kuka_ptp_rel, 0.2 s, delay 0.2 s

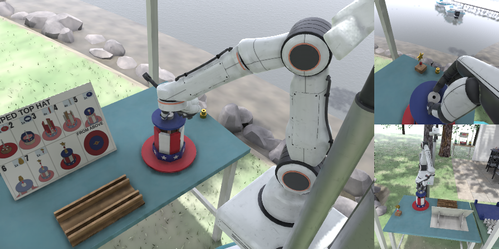R joints -23 6 128 -74 60 140, 576 43 1023, 44 7 -90, 12 -99 -2, 15, tips 22 41 176, 22 90 178, 9 64 89, -14 61 79, -31 60 72. Torso joints 573. Base. Camera -168 661 1857, 53 -51 -68, -66 -75 4

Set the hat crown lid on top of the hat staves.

PTP_REL {A1 0.07, A2 0.45, A3 0.29, A4 -0.41, A5 -0.50, A6 0.95}
GRIP(0.2)
